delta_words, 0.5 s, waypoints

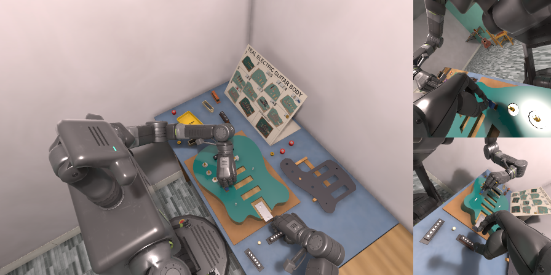R 181 932 191, 0 100 0, -53 0 85, 26, tips 15 26 124, 23 67 125, 6 67 126, -10 40 66, -21 39 59. L -10 976 400, 9 97 -24, 9 23 97, 0, tips 15 -38 124, 17 -53 126, 7 -44 67, -10 -41 60, -21 -40 55. Base. Camera 1890, -7 84 54, 100 9 0

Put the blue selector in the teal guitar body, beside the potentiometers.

R right 0 tipaway 0 close 1t500500500i500500500m500500500r500500500l500500499 L left 1 down 10 tipaway 0t501494499i501505499m500500500r500500500l500500499 B500500500
